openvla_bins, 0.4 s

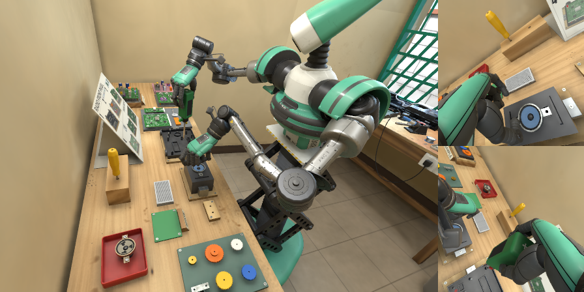R -130 -165 843, -12 82 55, -58 40 -71, 36, tips 15 19 124, 23 70 125, 5 70 125, -10 43 56, -22 42 51. L -87 68 817, -11 83 55, 87 -19 46, 28, tips 16 -17 109, 16 -76 109, 6 -44 74, -10 -41 65, -21 -39 59. Base. Camera 630, 12 -83 -55

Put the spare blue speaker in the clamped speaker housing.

128 128 128 128 128 128 55 128 128 128 128 128 128 128 128 128 128 128 128 128 128 128 100 160 76 128 134 132 27 129 120 128 129 134 128 128 128 128 128 128 128 128 128 128 128 128 128
